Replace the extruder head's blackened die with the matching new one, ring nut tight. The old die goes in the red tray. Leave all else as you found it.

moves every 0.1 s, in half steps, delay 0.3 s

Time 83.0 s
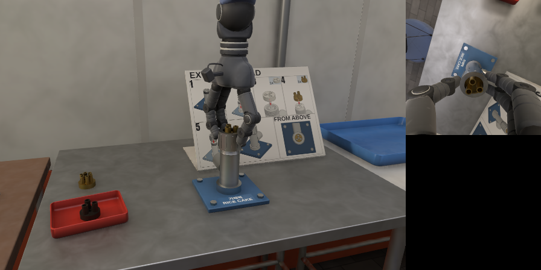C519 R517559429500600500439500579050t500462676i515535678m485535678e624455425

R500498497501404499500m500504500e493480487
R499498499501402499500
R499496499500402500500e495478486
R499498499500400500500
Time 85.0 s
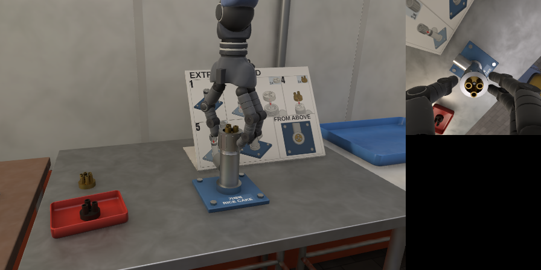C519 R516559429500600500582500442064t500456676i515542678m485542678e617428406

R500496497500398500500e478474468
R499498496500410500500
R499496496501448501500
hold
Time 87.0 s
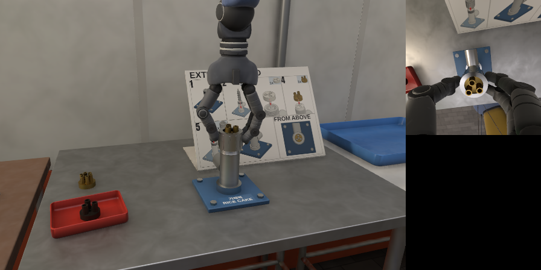C519 R517559429500600500600500498047t500464676i515533678m485534678e616425403

R500498497499600501500
R500498497500602500500e506534527
R499498496500602500500
R499498496500602500500e503534524
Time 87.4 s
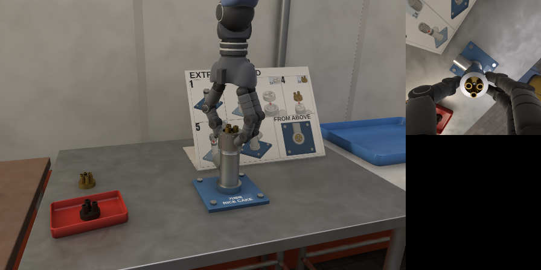C519 R517560430500600500571500429045t500465676i515533678m485534678e619431409

R500498497499600499500
R497498497500600500500e504532521
R497498497500598500500
R499498496500598500500
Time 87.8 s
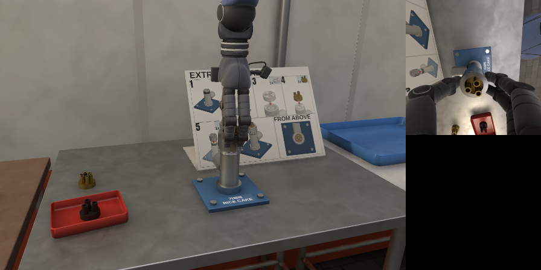C519 R517560430500600500503500400045t500465676i515532678m485533678e622438415

R499498499500596500500e502530520
R499498499500596500500
R497498497500598500500e502528517
R499498499499598501500
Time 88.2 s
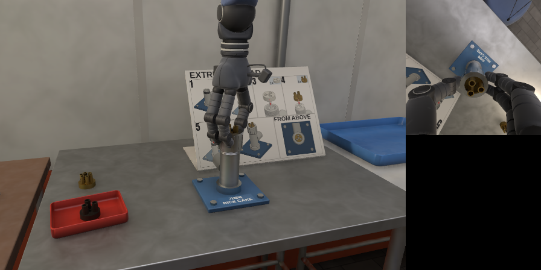C519 R517560429500600500434500425045t500465676i515532678m485533678e623445419

R499498499500596500500e502526514
R499498499500596500500
R497498497500598500500e500526514
R499498499500598500500
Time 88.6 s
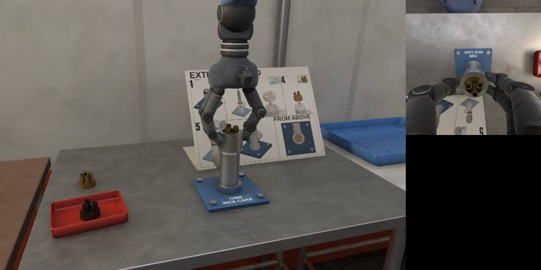C519 R517560429500600500401500488045t500465676i515533678m485533678e624450423

R499498499500596500500e501526513
R499498499500582500500
R499498499500546500500
hold
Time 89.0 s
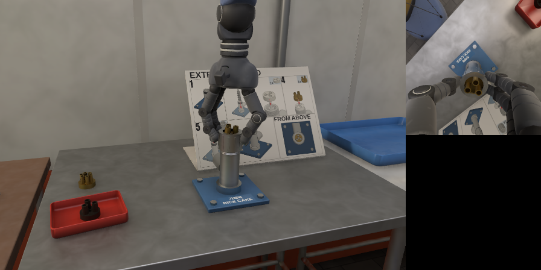C519 R517560429500600500417500556045t500465676i515532678m485533678e624455425

hold
R500496497500496500500t500525492i500480495m500479494e499490496
R500494500500492500500t500511497i500491498m500491498e500480492
R501494499500490500500t500499500i500501500m500501500e499486493
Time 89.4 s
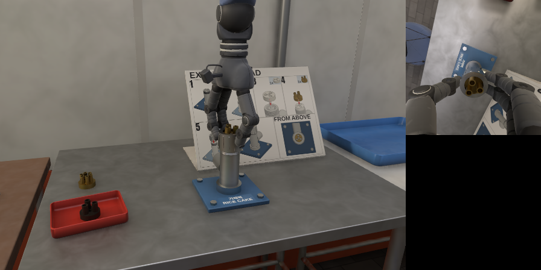C519 R517560429500600500445500583045t500465676i515532678m485533678e624458427

R500494497500486500500t500498500i500502500m500502500
R500496497500476500500t500497500i500503500m500503500
R499500499501462501500t500497500i500503500m500504500
R499500499501436501500t500493500i500508500m500507500e497490494
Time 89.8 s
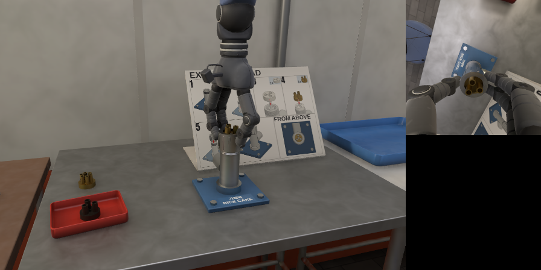C519 R517560429500600500442500581047t500464676i515533678m485534678e624455425

R500498497500414500500i500507500
R500496497501404499500t500496500i500505500e495478489
R500498497501402499500
R500498497500404500500e495478486
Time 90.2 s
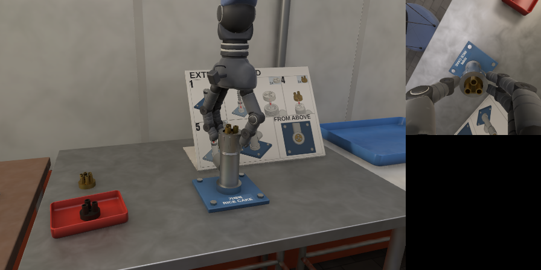C519 R517560429500600500420500560056t500460676i515537678m485538678e624453424

R499498499500404500500
R499494499501402501500
R500496497501402501500e495476486
R500498497500402500500
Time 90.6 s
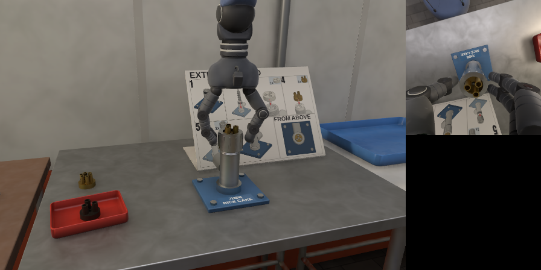C519 R517560429500600500400500493064t500456676i515542678m485542678e623448421

R499496499501404499500
R497498497501402501500e488476481
R497496497501400501500
R500496497501400501500
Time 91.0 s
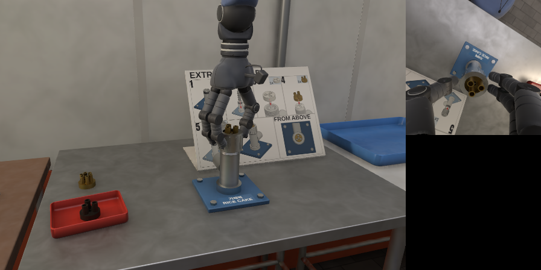C519 R517560429500600500431500428064t500456676i515542678m485542678e622442417

R499496499500398500500e487474477
R499498499501398499500
R497496497503398500500
R499496496501398501500e487474477
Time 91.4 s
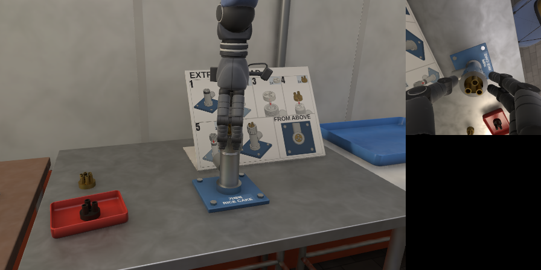C519 R517560429500600500498500400064t500456676i515542678m485542678e621436413

R500496497500400500500
R500496497500398500500e482472473
R499498496501396501500
R499496496501400501500
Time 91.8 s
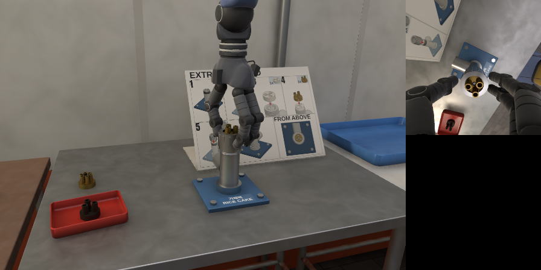C519 R516560429500600500568500427064t500456676i515542678m485542678e618429407

R499498496500400500500e478476468
R500496497500398500500
R502496496501398501500
R500496497501400501500
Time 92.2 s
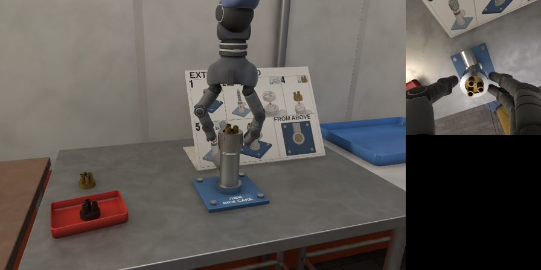C519 R516560429500600500600500494064t500456676i515542678m485542678e614423400

R500498497500416500500e483490485
R500498497500452500500
hold
hold
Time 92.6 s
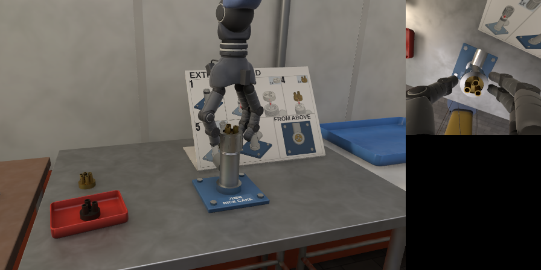C519 R517560429500600500576500565064t500456676i515542678m485542678e610417393

R499496496
hold
Rt500501501i500498500m500498500
R499498499500502500500t500505501i500495500m500495500e502510511
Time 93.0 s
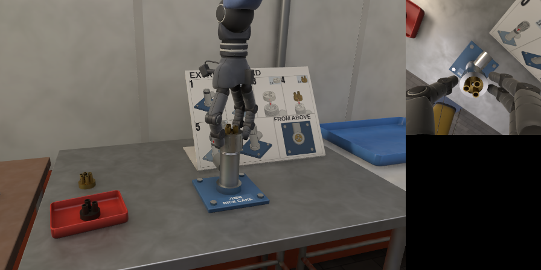C519 R517560429500600500561500579064t500456676i515542678m485542678e609416392

R499498499500504500500e506516519
R500498497500504500500t500505500i500495500m500495500e508518523
Rt500506500i500495500m500495500e506518521
R499496496501502499500t500506500i500495500m500495500e506518521
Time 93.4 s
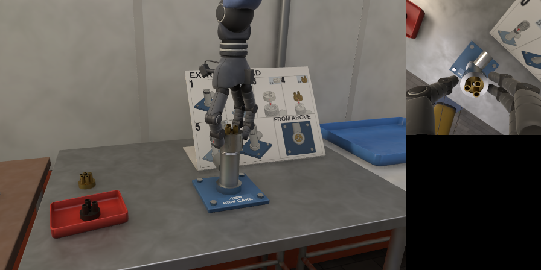C519 R516560429500600500561500579061t500457677i515541678m485541678e610416392

R499498499501506499500t500506500i500499500m500499500e508520523
R497498497500524500500t500507498i500495499m500494499e517536542
R499498499500548500500t500518494i500486496m500485496e521544549
R501498499500574500500t500527490i500477493m500476493
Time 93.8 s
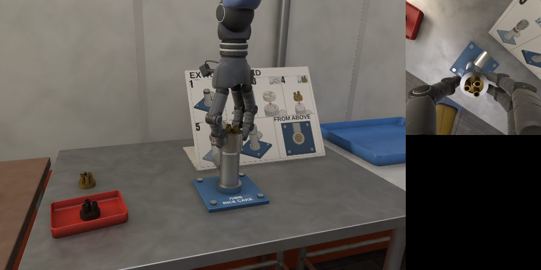C519 R517560429500600500563500578050t500463677i515536678m485536678e612419396

R500498497500590500500t500528489i500477493m500477493
R500498497500598500500t500530489m500477493
R500496497499600499500i500477494e506534530
R500496497499602499500
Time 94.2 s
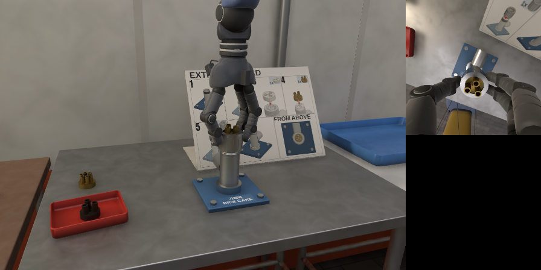C519 R516560429500600500585500552046t500465676i515534678m485534678e616426404

R499498496500600500500
R499498496500600500500e508534526
R502496496500602500500
R499496496500602500500
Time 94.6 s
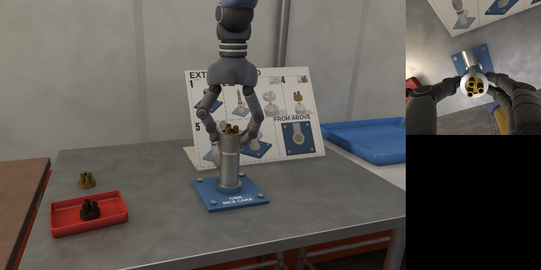C519 R516560430500600500598500480045t500466676i515534678m485534678e619433410

R499498496500602500500e503534524
R499498496499600501500
R499498496499598501500e504530521
R499498496499598499500
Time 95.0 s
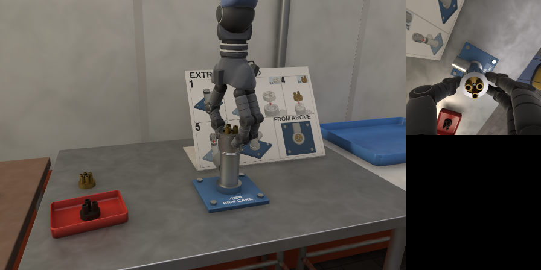C519 R517560430500600500558500418045t500466676i515534678m485534678e622440416

R497498494499596499500
R497498494500598500500e504532519
R499498496500598500500
R497498494500596500500e502528514
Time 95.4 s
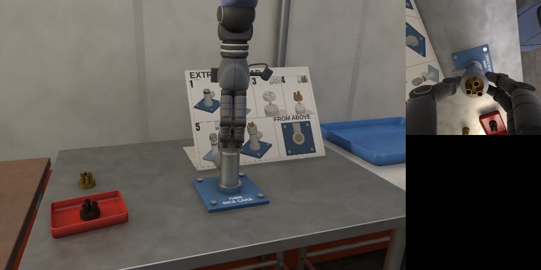C519 R517560430500600500487500401045t500466676i515534678m485534678e623445420

R496498496499598501500
R496498496499596501500e502526514
R496498496500596500500
R496498496500592500500e498506504
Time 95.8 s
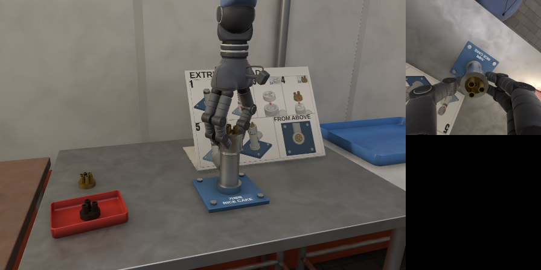C519 R517560429500600500425501434045t500466676i515534678m485534678e624451423

R497498497500584500500e498474486
R497496497501570501500e495456474
R497496497501558501500e498472483
R497498497499544501500
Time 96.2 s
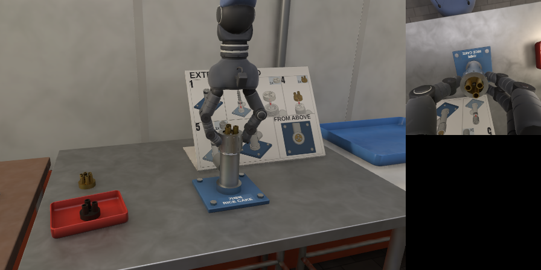C519 R517560429501600500400501500045t500466676i515534678m485534678e624454425

R496496498499534501500
R497496497501524501500
hold
hold
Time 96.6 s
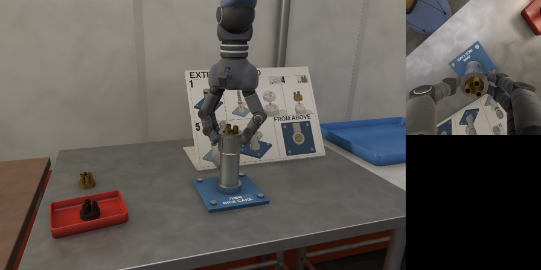C519 R517561429500600500410501543045t500466676i515534678m485534678e623449422

hold
R499496499500516500500
R499498499500530500500e497504503
R497498497500534500500e495490494
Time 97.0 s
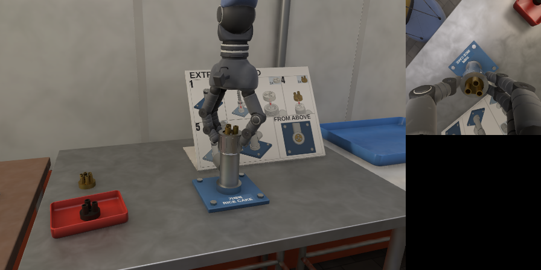C519 R517560429500600500415500552045t500466676i515534678m485534678e624450422

R497496497501530501500e495482489
R499496499501518501500
R499496499
hold
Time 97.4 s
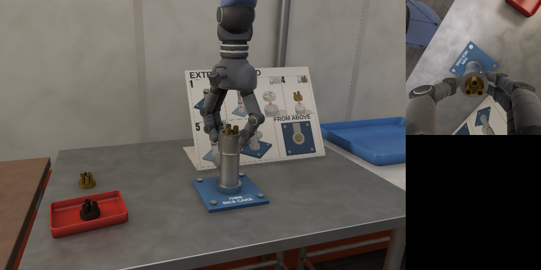C519 R517561429500600499425501566045t500466676i515534678m485534678e623449422

hold
R499494499t500515496i500489497m500488497
R499492499t500499500i500499500m500499500
Rt500498500i500501500m500501500
Rt500498500i500503500m500503500
Rt500498500i500504500m500504500
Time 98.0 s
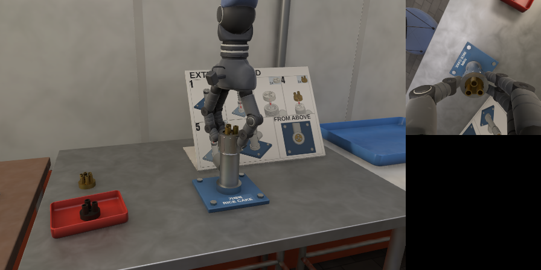C519 R517560429500600500429500570045t500466676i515533678m485534678e623447421

R500494497t500493500i500509500m500508500
R499488499t500483500i500516500m500515500
R499478499t500477500i500522500m500522500
R499464496i500518500e498480489
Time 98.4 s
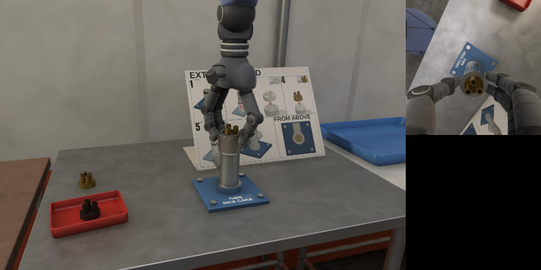C519 R517560429500600500430500571052t500462677i515536678m485537678e624447421

R500450494
R500432497t500497500
R500424497e499466476
R499428499e494452464
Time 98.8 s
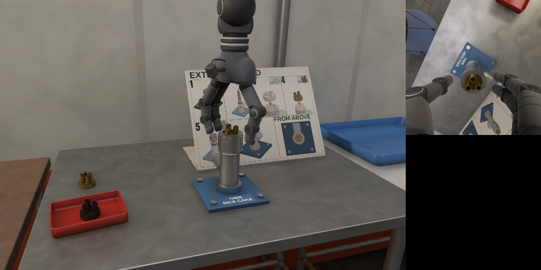C519 R517556429500600500430500571092t500441677i515556678m485556678e624444419

R499438496e493448460
R499448496e492460469
R499460499
R500474500
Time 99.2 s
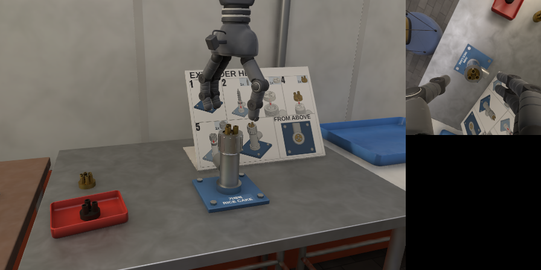C519 R517541429499600500430500571099t500438677i515560678m485560678e625436414

R500484497
R500492497
hold
hold
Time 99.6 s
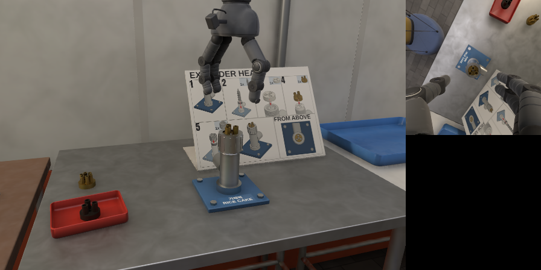C519 R517533429500600500430500571099t500438677i515560678m485560678e625429409

hold
hold
hold
hold
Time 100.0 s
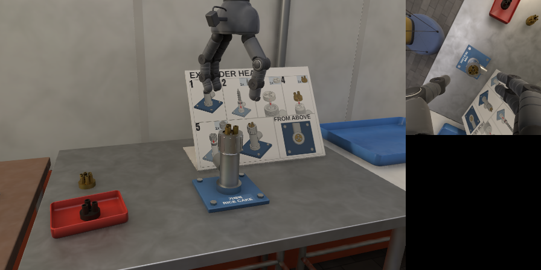C519 R517532429500600500430500571099t500438677i515560678m485560678e625429408

hold
R500498497
hold
hold
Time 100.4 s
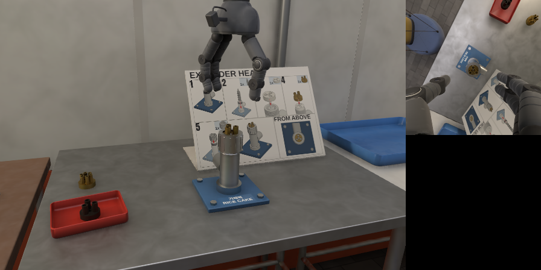C519 R517532429500600500430500571099t500438677i515560678m485560678e625429408

hold
hold
hold
hold
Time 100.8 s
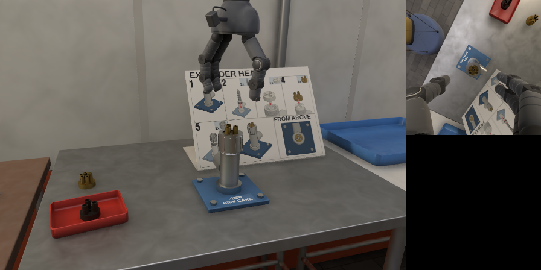C519 R517532429500600500430500571099t500438677i515560678m485560678e625429408

done
